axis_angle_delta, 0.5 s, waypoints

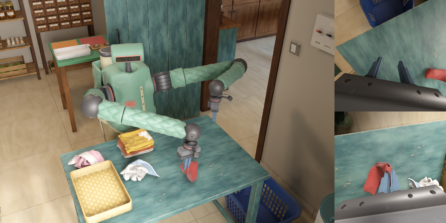R 856 -38 130, 0 -15 -99, 1 -99 15, 5. L 594 324 161, 0 0 -100, 76 -65 0, 44. Base. Camera 1937 -736 1282, -74 40 -54, 48 87 -1

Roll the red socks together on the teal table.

right position: 0.4 -4.9 -3.3; rotation: -0.99 -0.04 -0.11 5.4; gripper: 0.6
left position: 0.0 0.0 0.0
base: 0.0 0.0 0.0
